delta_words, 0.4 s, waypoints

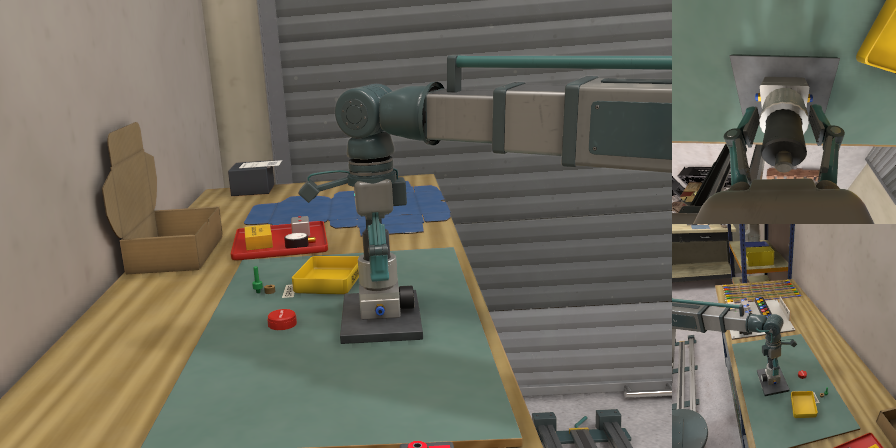R 34 349 1032, 0 100 0, -2 0 100, 64. Camera 447, -2 26 96, 100 8 0

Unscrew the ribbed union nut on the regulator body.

R right 0 tipaway 0 close 20
